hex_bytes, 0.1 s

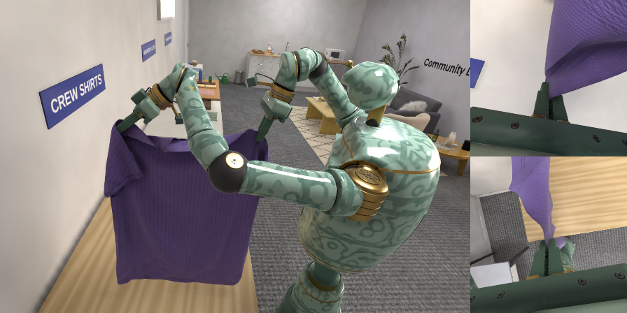R 100 302 714, -30 95 -4, -12 0 99, 3. L -281 298 685, -76 64 -13, 16 -1 -99, 3. Base. Camera 1781, 4 46 88, 100 -9 0

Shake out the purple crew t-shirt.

7A881F8A9800800800FFF88C7D78807F07F180EFE7800800800
